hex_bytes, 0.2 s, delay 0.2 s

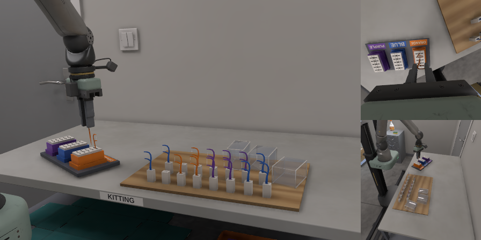R -263 225 967, 1 100 -2, 66 -2 -75, 19. Base. Camera 359, -1 23 97, 100 5 0

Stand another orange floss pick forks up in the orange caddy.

7FC7FD814800800800D8F800800800
